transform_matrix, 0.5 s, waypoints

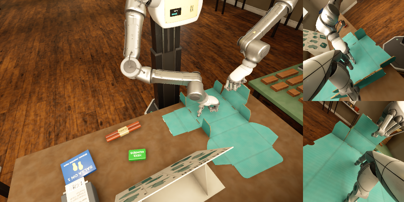R 539 -34 814, 1 1 -100, 9 100 1, 75, tips 8 -13 132, 16 110 135, 7 47 81, -11 43 72. L 531 124 928, 0 24 -97, -3 97 24, 37, tips 13 -9 124, 17 -77 123, 7 -47 79, -11 -44 71. Base. Camera 1080 -537 1595, -68 21 -70, 37 93 -8
right matrix: -0.996 0.091 0.007 0.539 0.091 0.996 0.012 -0.034 -0.006 0.012 -1.000 0.814; gripper: 0.075; thumb: 0.008 -0.013 0.132; index: 0.016 0.110 0.135; middle: 0.007 0.047 0.081; ring: -0.011 0.043 0.072
left matrix: -0.999 -0.035 -0.004 0.531 -0.035 0.971 0.238 0.124 -0.004 0.238 -0.971 0.928; gripper: 0.037; thumb: 0.013 -0.009 0.124; index: 0.017 -0.077 0.123; middle: 0.007 -0.047 0.079; ring: -0.011 -0.044 0.071
base: 0.000 0.000 0.000

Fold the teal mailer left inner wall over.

right matrix: -0.996 0.088 -0.001 0.538 0.088 0.996 0.018 -0.036 0.003 0.017 -1.000 0.799; gripper: 0.060; thumb: 0.010 -0.006 0.133; index: 0.017 0.098 0.138; ring: -0.011 0.043 0.071
left matrix: -0.999 -0.034 -0.005 0.532 -0.035 0.971 0.238 0.124 -0.003 0.238 -0.971 0.928; gripper: 0.030; thumb: 0.014 -0.017 0.125; middle: 0.007 -0.047 0.080
